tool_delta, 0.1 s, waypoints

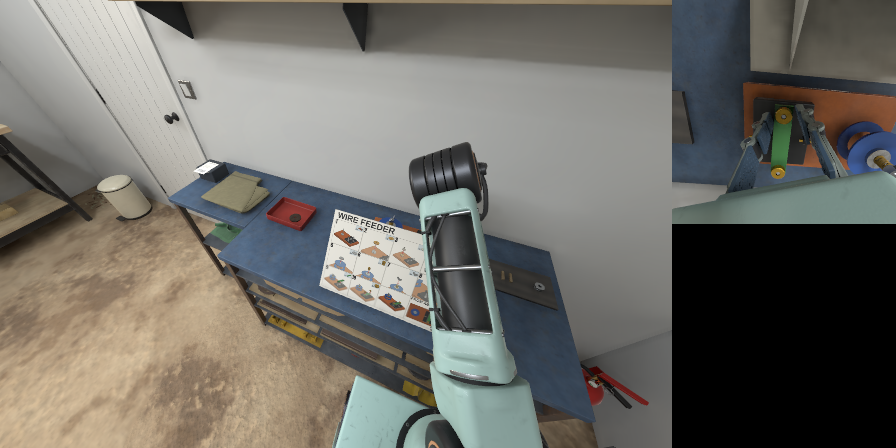R 355 657 520, -2 100 -3, -100 -1 6, 42. Base. Camera 1542, 0 71 70, 100 0 0

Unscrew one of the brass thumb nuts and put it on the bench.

R500500500500500500458 B500500500
